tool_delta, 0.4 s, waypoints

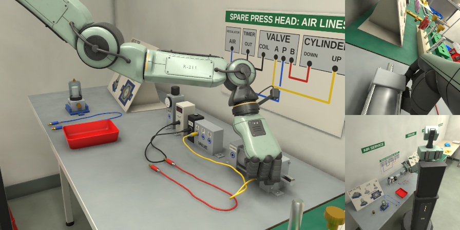R 220 419 687, 5 99 13, 22 12 -97, 0, tips 15 45 127, 25 66 131, 8 54 76, -13 52 68. Base. Camera 455, 0 34 94, 100 0 0

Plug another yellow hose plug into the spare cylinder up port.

R495503500500500500501t503505498i501494498m500499501r500500500 B500500502
